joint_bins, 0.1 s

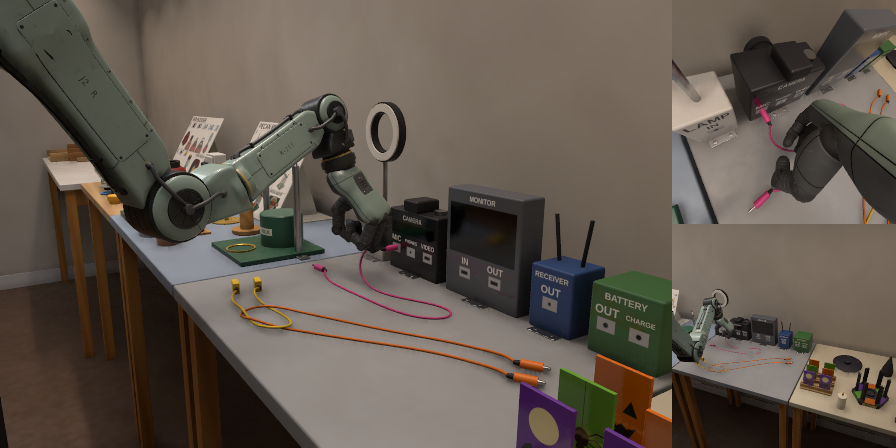R joints -57 26 90 -14 -104 74, 426 491 57, -29 26 -92, 89 -29 -36, 8, tips 22 37 128, 24 76 130, 8 52 89, -13 48 79. Torso joints 629. Base. Camera 581 -569 346, -17 96 -22, 98 18 -2

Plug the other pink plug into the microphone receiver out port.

126 122 135 129 138 103 18 128 128 128 128 128 128 128 128 128 128 128 128 128 128 128 128
